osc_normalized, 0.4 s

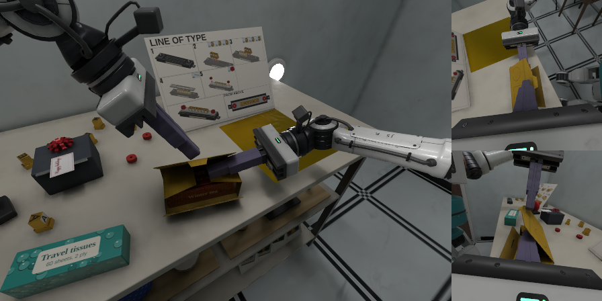R 451 30 81, -27 94 -21, 96 28 0, 0. L 437 69 152, 13 -48 -87, -96 -28 0, 0. Base. Camera 154 1 397, 76 1 -65, 1 -100 0

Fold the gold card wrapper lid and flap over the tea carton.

[0.116, -0.401, 0.075, 0.000, 0.000, -0.006, 0.38, 0.000, 0.000, 0.000, 0.000, 0.000, 0.000, 0.99, 0.000, 0.000, 0.000]
